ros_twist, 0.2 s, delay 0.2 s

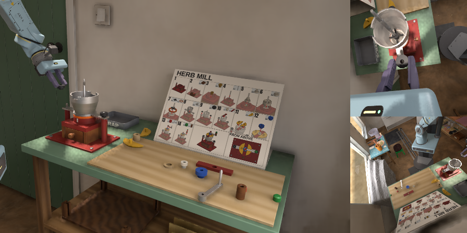R 302 459 201, 47 -44 -76, -68 -74 1, 27. Base. Camera 410 -625 429, 29 91 -30, 96 -28 7

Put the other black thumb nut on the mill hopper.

twist: {linear: {x: 0.014, y: 0.038, z: -0.061}, angular: {x: 0.00, y: 0.00, z: 0.00}}
gripper: {position: 0.000}
cmd_vel: {linear: {x: 0.000, y: 0.000}, angular: {z: 0.00}}
